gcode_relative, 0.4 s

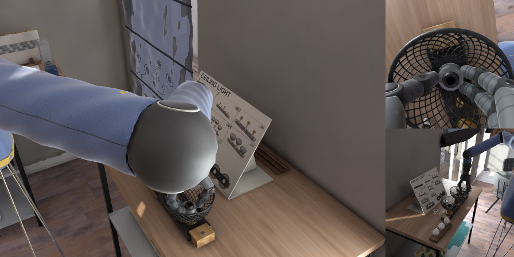R 565 -394 83, 1 0 -100, -95 31 -1, 33, tips 0 -29 176, 15 26 177, -15 26 178. Base. Camera 179 -1085 877, 42 72 -55, 86 -51 -2

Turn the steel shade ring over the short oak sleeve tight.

G91 G1 X-0.6 Y-0.5 Z0.4 A0.4 B0.2 C-41.3 S18.0
M100 (index) 0.0 0.9 0.7
